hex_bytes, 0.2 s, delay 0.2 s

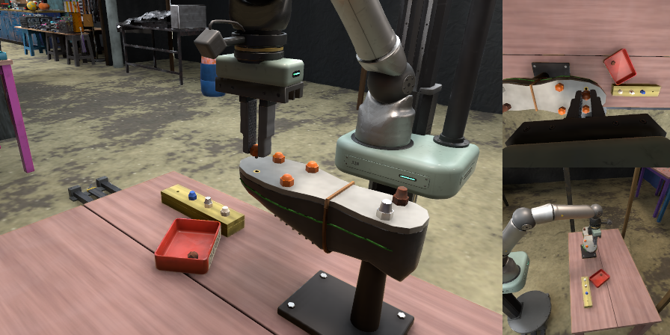R 11 190 516, 0 100 0, -81 0 58, 15. Base. Camera 430, 1 40 92, 100 -2 0

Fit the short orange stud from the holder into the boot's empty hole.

800800800800800800FFF800800800
